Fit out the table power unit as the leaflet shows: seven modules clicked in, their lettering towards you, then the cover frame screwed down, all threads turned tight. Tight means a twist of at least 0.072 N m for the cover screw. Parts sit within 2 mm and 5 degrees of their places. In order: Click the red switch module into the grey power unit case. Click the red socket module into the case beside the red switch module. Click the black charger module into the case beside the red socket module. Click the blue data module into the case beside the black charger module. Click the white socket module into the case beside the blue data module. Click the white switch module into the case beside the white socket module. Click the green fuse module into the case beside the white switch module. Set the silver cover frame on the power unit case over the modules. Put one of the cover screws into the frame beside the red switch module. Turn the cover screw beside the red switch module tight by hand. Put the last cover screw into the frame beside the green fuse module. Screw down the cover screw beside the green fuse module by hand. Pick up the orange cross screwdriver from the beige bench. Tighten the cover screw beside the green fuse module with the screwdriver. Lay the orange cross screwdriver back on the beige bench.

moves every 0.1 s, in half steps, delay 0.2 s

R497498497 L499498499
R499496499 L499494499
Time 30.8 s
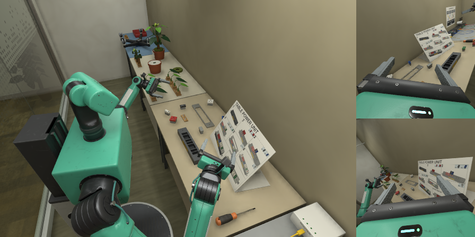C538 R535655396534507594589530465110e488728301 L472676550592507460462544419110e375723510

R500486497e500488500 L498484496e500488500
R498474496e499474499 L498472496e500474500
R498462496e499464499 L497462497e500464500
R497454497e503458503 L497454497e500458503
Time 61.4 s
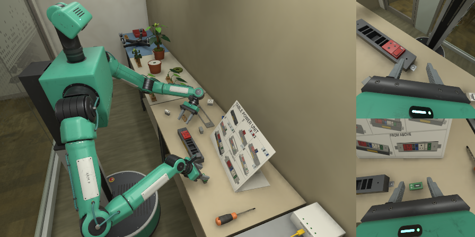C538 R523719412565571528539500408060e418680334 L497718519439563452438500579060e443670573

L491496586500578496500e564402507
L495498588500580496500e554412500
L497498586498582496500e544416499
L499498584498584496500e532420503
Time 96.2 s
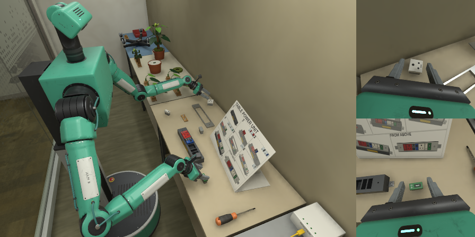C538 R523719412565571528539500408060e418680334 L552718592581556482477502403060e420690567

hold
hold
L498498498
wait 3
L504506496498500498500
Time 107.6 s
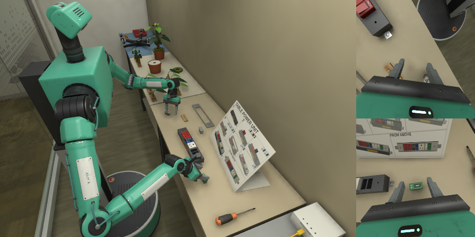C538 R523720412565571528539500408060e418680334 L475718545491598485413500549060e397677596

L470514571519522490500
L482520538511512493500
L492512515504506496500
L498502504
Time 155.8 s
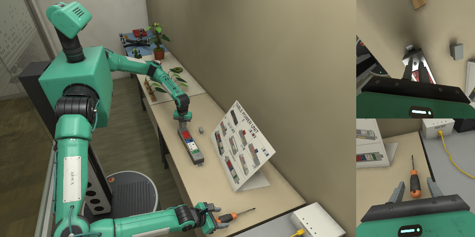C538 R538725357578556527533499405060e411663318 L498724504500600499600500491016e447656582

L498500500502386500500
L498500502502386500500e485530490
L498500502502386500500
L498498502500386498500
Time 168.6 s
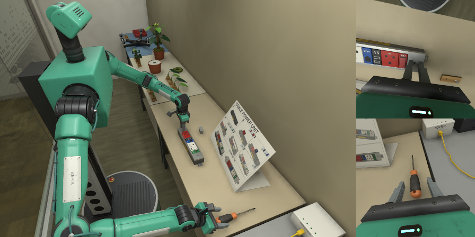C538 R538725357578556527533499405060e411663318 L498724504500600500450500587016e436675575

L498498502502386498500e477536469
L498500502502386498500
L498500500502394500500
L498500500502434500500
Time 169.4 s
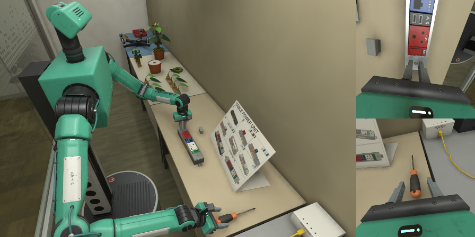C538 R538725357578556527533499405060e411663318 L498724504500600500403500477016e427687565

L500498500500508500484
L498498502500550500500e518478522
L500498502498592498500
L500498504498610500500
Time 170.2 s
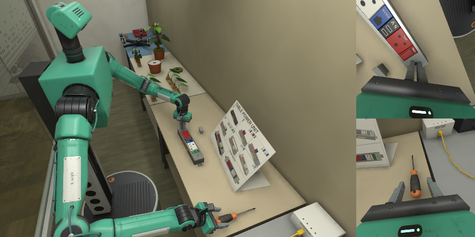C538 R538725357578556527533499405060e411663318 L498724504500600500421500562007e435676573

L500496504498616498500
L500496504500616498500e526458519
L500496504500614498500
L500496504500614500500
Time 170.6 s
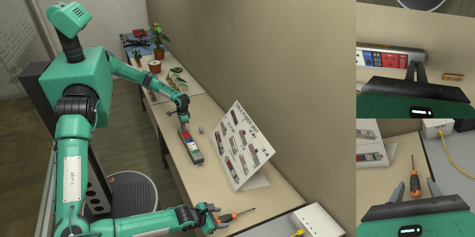C538 R538725357578556527533499405060e411663318 L498724504500600499497501600007e440668578

L500496504500616500500
L500496504500616500500e525460511
L500496504498616498500
L500496504498614498500
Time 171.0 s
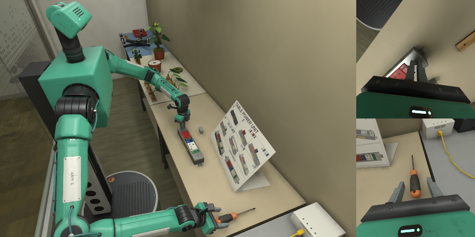C538 R538725357578556527533499405060e411663318 L498724504500600500575500566007e444660581

L502494504500614500500
L502494504500616500500e524462502
L502494504498616498500
L502494504498616498500
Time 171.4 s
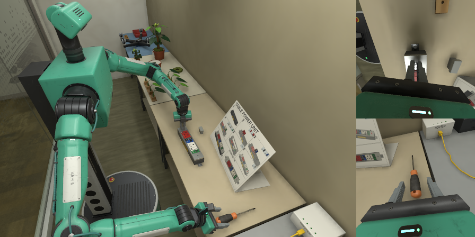C538 R538725357578556527533499405060e411663318 L498724504499600500599501486007e448653582

L502494504500616498500
L502494502498614498500
L502494502498616498500e518464500
L502494502498616496500
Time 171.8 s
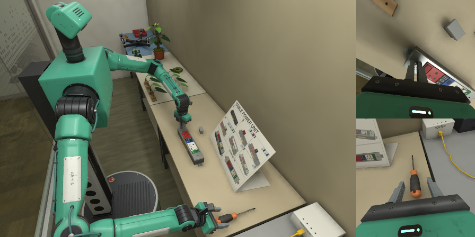C538 R538725357578556527533499405060e411663318 L497724504499600500553500415007e452647583

L504494502498608498500
L502494502498568498500
L502494502500524498500
hold
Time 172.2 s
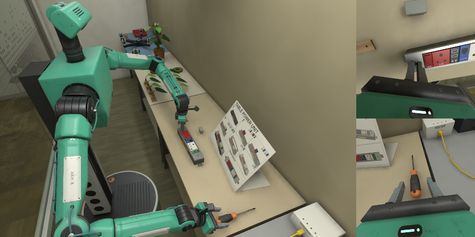C538 R538725357578556527533499405060e411663318 L497724504499600500476500403007e454642583

hold
L498498502500500500500
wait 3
L498498502500500500510
L498498502500500500509
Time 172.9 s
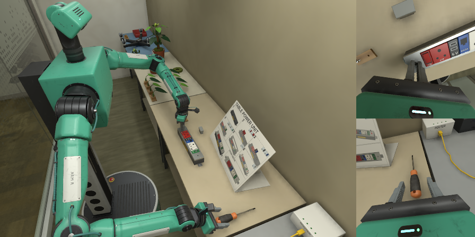C538 R538725357578556527533499405060e411663318 L497724504499600500471500404007e454642582

hold
L499484506500494498500
L501468512498484498500
L501468528500464500500
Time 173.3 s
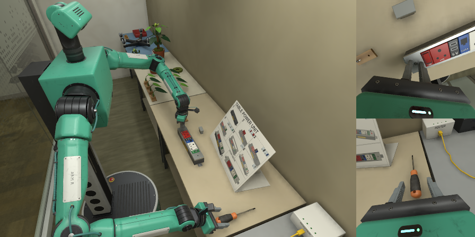C538 R538725357578556527533499405060e411663318 L497724504499600500472500404017e454641583

L501482544500444500500
L502492555500430500500
L500496560500424500500
L500498560500422500500
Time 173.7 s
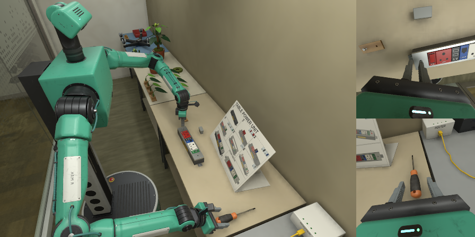C538 R538725357578556527533499406060e411663318 L498719511500600500504500400016e449640589

L502498561500420500500
L502498561502420500500e469498529
L502498562502422500500
L502498561500422500500
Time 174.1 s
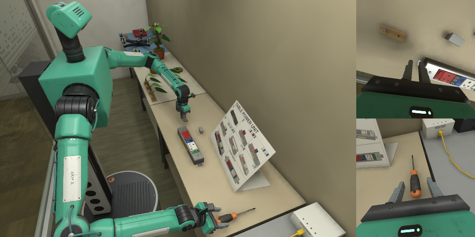C538 R538725357578556527533499405060e411663318 L499719524500600499561499420016e441641597

L500498560500420500500
L500498560502420500500
L502498561502422500500
L502502557500426500500
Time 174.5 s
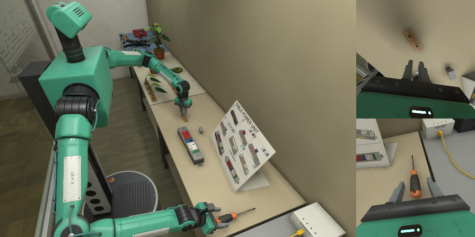C538 R538725357578556527533499406060e411663318 L500718538500600499595499469016e433641602

L500508554500430500500e478498514
L498522538500450500500
L500530522502472500500
L499524510502488500500
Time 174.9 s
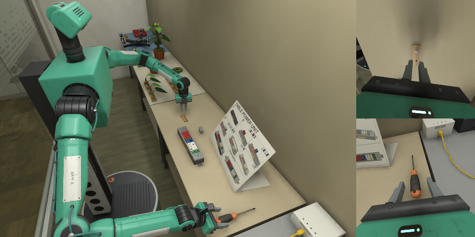C538 R538725357578556527533499405060e411663318 L501720550500600499597500523016e428642606

L498508502
hold
hold
L496508500500500500506
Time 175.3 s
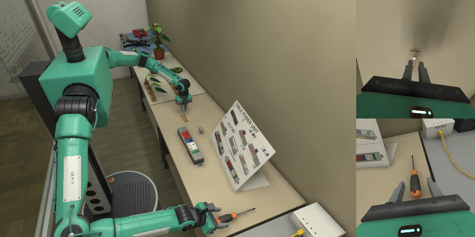C538 R538725357578556527533499405060e411663318 L501724551500600500595500531016e428643605

L496520500
L494530499
L494532499
L496530500
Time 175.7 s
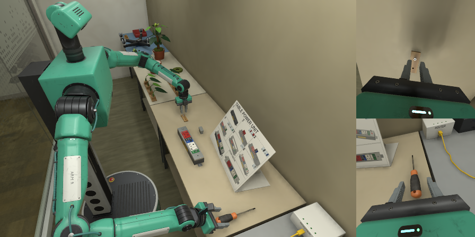C538 R538725357578556527533499405060e411663318 L500727551500600500595500531022e428645604

L496524500
hold
L498502500
hold
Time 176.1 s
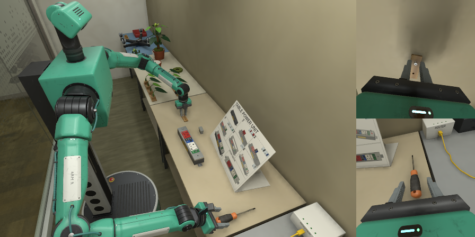C538 R538725358578556527533499405060e411663318 L500733551500600500595500531022e428647603

hold
L500496500
L500494502
hold
hold
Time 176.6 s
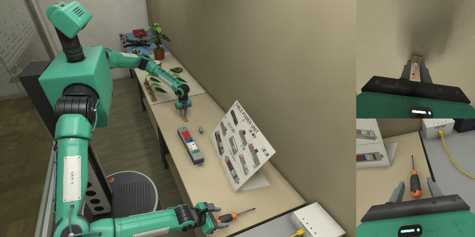C538 R538725357578556527533499405060e411663318 L500733551500600500595500531022e428647603

hold
L498498500498500500478
hold
L498500502500500500500
hold
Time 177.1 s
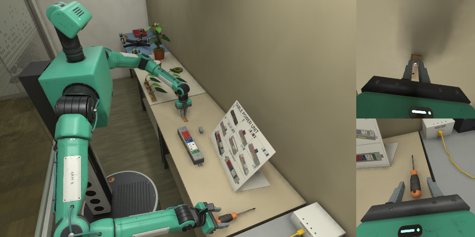C538 R538725357578556527533499405060e411663318 L500733551500600499595500531008e428647603

L498488500
L498468500
L500442496500496500500
L501418488500488500500
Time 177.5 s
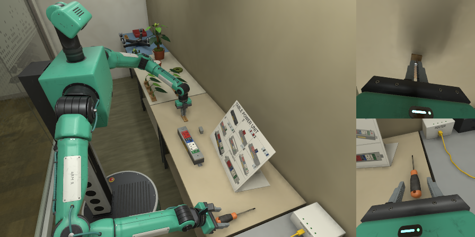C538 R538725358578556527533499405060e411663318 L500730551500600500595500531008e428646604

L504422464500470500500
L511450429500442502500e541502474
L516480403502424502500e557522452
L519494397502418500500e556532444
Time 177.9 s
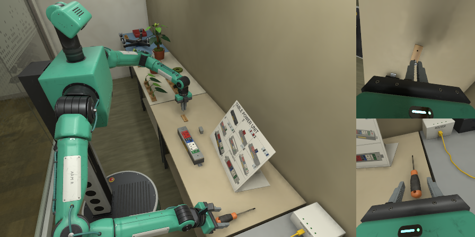C538 R538724358578556527533499405060e411663318 L501715542500600499584500554008e432643603

L517500397500418500500
L515500399500418500500
L515498399500418500500
L515500399500416500500
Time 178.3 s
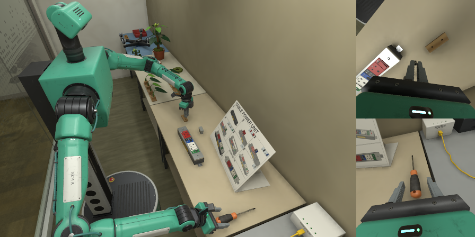C538 R538725357578556527533499405060e411663318 L505715520500600500537500593008e443651589

L517500399500416500500
L515500399502418500500
L515498399502418498500e537528411
L514500401500416498500e532526409
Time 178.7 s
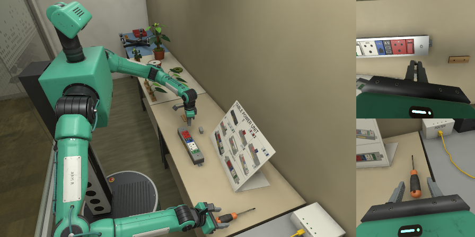C538 R538725357578556527533499405060e411663318 L509715497499600500475500597008e452659571

L516500401500416498500e526528404
L517500399500418500500e523526398
L515498399500418500500e519522395
L515498399500418498500e515516393
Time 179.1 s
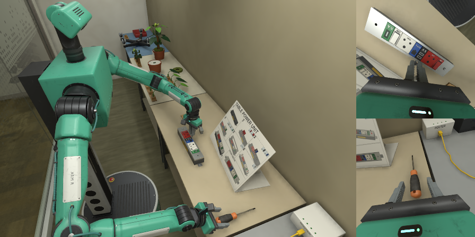C538 R538725357578556527533499405060e411663318 L513715474499600500422500563008e458665550

L516500403502420498500e511510395
L514500409502424498500
L510506427500438498500
L507516450500458498500
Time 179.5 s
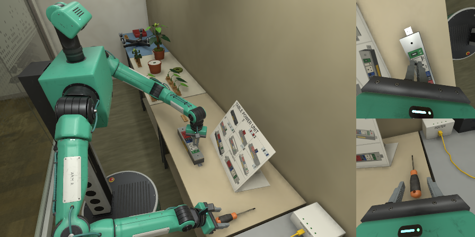C538 R538725357578556527533499405060e411663318 L516715453499600500400499507008e460668527

L503516474500476498500
L499508492
L498500500498498500500
hold
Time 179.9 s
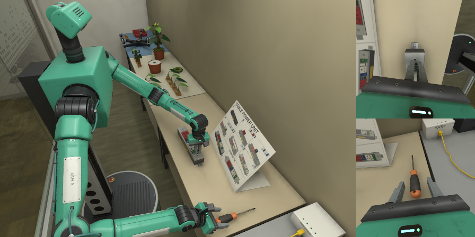C538 R538725357578556527533499405060e410663318 L518718445500600500401500486008e459669519

L498498502
L500500504
L501502506
L503504506
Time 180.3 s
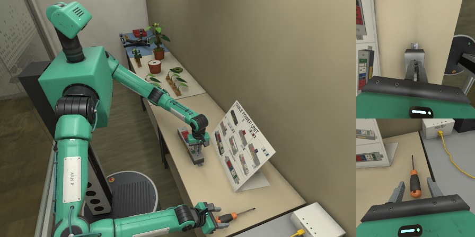C538 R538725357578556527533499405060e410663318 L518718445500600499401500486008e459669519

L502506504
L498508502
L496510502
L498510502
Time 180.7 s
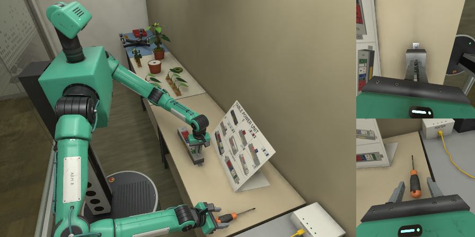C538 R538725357578556527533499405060e410663318 L518720446500600499401500486008e459669519

L498508502
L498508502
L498508502
L498508502
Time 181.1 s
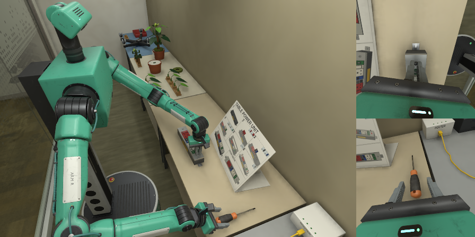C538 R538725357578556527533499405060e411663318 L518723446500600499401500486008e458670519

L498498502500500500500
L500494502500500498500
hold
hold
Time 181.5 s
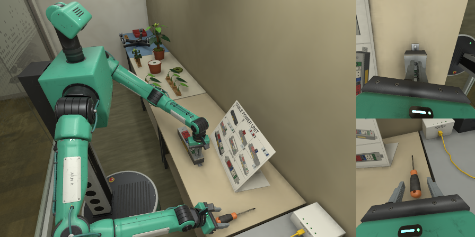C538 R538725357578556527533499405060e411663318 L518724446499600499401499486008e458670518

hold
hold
L500496502500508500500
L500498502500548498500
L498498500498590498500
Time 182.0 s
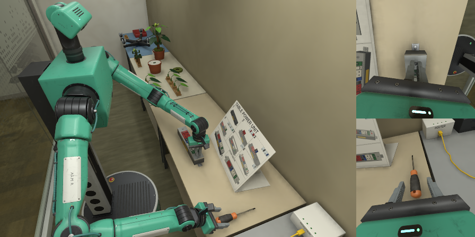C538 R538725357578556527533499405060e411663318 L518723446500600499401499487008e458670518

L502498502498610496500e521472512
L500498502498614500500
L500496502498614500500
L500496502498614500500e519472508
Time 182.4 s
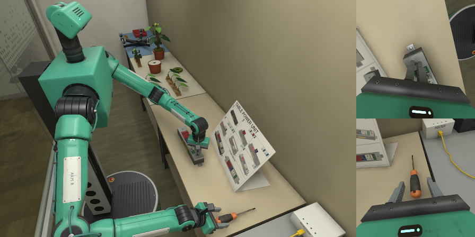C538 R538725357578556527533499405060e411663318 L518723446500600500415500552008e462665521

L498496502498614500500
L498496502498614500500
L498498502498614500500e518472502
L498498502498614500500
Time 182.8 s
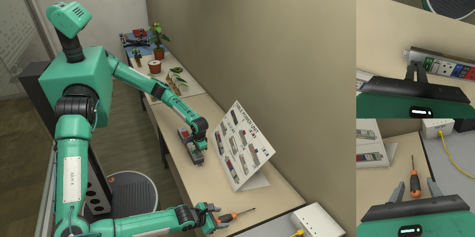C538 R538725357578556527533499405060e411663318 L518723446500600500485500599008e465660523

L498496502498614500500
L498496500498614500500
L498496500498614500500e513476495
L498498502498614500500
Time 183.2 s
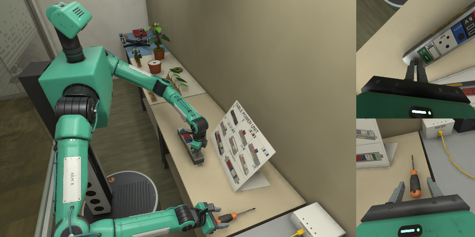C538 R538725357578556527533499405060e410663318 L518723446500600499566500575008e468655525

L498498502498614498500
L498498502498614498500e510480497
L500498502498614498500
L500496502498614500500
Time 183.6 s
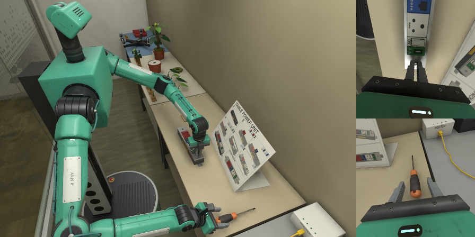C538 R538725357578556527533499405060e410663318 L518723446500600499600500498008e471650525

L500496502498614498500e511478493
L500496502498614498500
L502496502498614498500
L502498502498614498500
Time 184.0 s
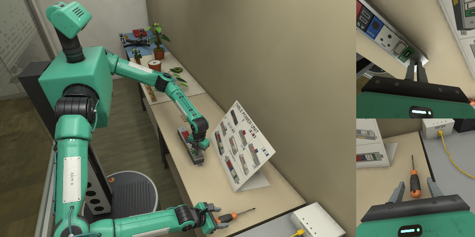C538 R538725357578556527533499405060e411663318 L518723446499600499563500422008e472646525

L502498502498614498500e504484496
L502498502498608498500
L502498502498566498500
L502496502498522498500
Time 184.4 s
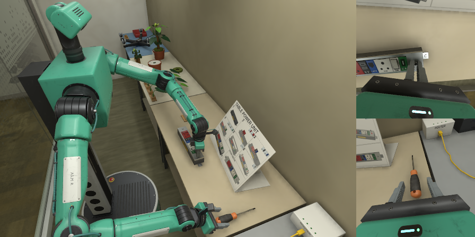C538 R538725357578556527533499405060e411663318 L518723446499600500482500402008e473643524

hold
hold
L502500502500452498510
L502502502502402498508e494512495
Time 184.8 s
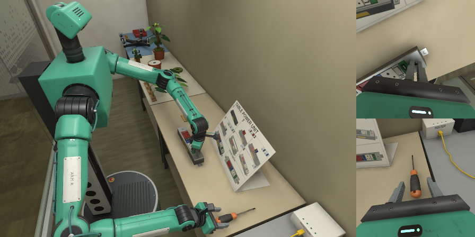C538 R538725357578556527533499405060e411663318 L518723446499600500463499407008e474643525

L498502502502384500500
L496500500502384500500
L498500502502386500500e494514495
L498498502502386500500
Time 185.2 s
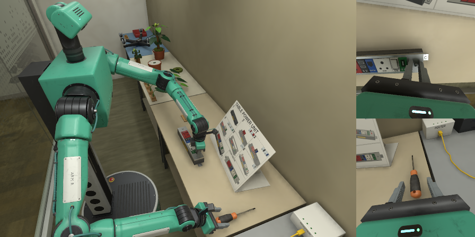C538 R538725357578556527533499405060e411663318 L518724446500600499530500405016e472647525

L498498502502386500500
L498498502502386500500
L498498504502386500500e492514495
L496498502502384500500
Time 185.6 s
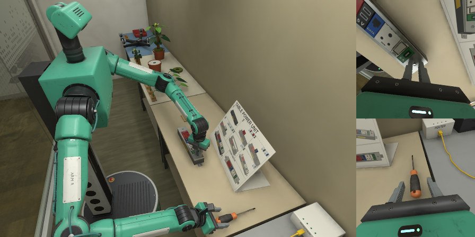C538 R538725357578556527533499405060e410663318 L518724446500600500592500462016e471650525

L498498502502386500500
L498500502502386500500
L498498502502386500500e493516493
L496498502502386500500
